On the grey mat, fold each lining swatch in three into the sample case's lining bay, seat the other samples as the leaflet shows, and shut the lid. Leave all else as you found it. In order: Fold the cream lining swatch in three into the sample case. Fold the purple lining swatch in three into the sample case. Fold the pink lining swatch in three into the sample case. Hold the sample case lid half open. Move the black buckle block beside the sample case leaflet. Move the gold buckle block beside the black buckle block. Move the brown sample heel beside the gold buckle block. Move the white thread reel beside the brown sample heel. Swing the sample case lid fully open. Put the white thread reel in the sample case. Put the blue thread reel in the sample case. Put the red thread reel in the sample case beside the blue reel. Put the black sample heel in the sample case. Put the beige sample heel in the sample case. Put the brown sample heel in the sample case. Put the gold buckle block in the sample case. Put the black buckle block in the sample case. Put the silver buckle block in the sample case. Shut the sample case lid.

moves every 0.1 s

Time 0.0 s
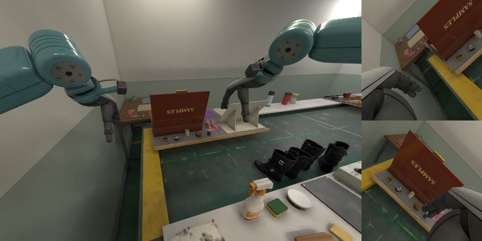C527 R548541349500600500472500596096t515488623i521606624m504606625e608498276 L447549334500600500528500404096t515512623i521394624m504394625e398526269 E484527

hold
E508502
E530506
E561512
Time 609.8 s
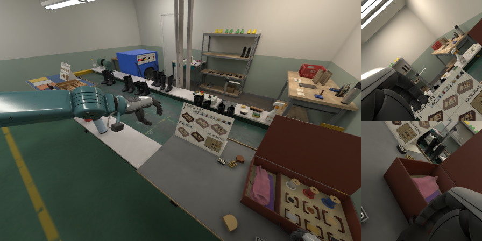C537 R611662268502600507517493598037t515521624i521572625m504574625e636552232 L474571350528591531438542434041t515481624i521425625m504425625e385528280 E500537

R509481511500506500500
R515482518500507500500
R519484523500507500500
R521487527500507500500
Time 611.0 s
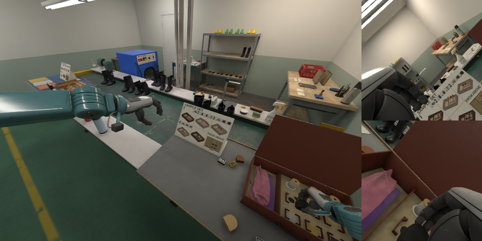C537 R639655303503600506549493587037t515521624i521572625m504574625e636550236 L474571350528591531438542434041t515481624i521425625m504425625e385528280 E500537

R517506523500505499500
R513508519
R512510516500502500500
R510512513
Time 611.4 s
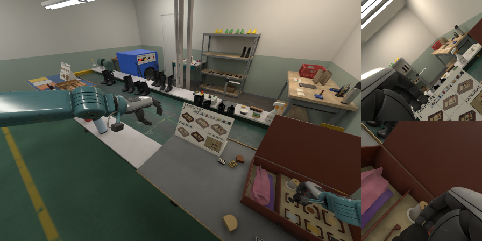C537 R645659311503600505553494585037t515521624i521572625m504574625e635557240 L474571350528591531438542434041t515481624i521425625m504425625e385528280 E500537

R508513511
R506512509501501499500
R505510507
R503506503
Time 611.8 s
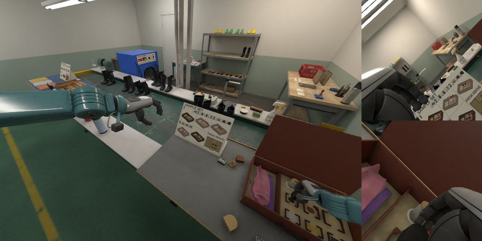C537 R648664315504600506553493584037t515521624i521572625m504574625e633563244 L474571350528591531438542434041t515481624i521425625m504425625e385528280 E500537

R500502501
R500500500
hold
hold
R500502500
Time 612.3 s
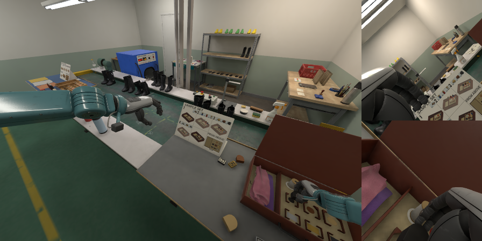C537 R648664315504600506554493584037t515521624i521572625m504574625e633563244 L474571350528591531438542434041t515481624i521425625m504425625e385528280 E500537

R500505500
R500506501
R500506501
R500506500
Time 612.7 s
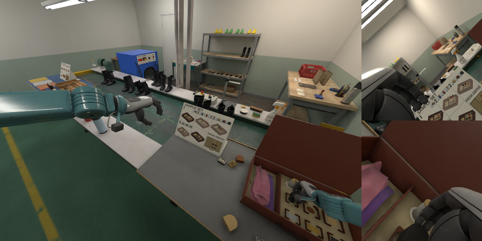C537 R648667315504600506553493584037t515521624i521572625m504574625e632565245 L474571350528591531438542434041t515481624i521425625m504425625e385528280 E500537

R500505500
R500505500
R500506500
R500506500
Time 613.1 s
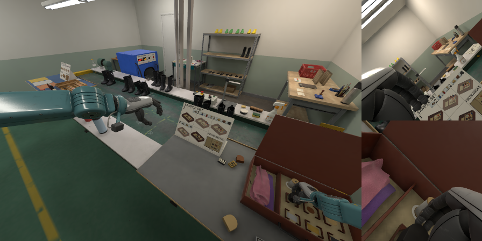C537 R648670315504600506553493584037t515521624i521572625m504574625e631567245 L474571350528591531438542434041t515481624i521425625m504425625e385528280 E500537

R500505500
R500505500
R500504500
R500504500e499501505
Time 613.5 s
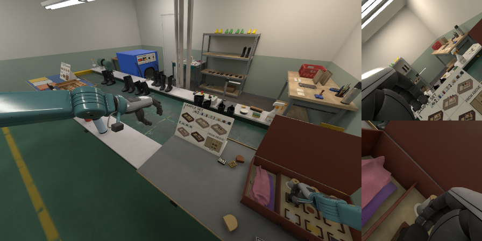C537 R648672315504600506554493584037t515521624i521572625m504574625e630569246 L474571350528591531438542434041t515481624i521425625m504425625e385528280 E500537

R500504500e499501505
R500504500e498503502
R500505499
R500505500
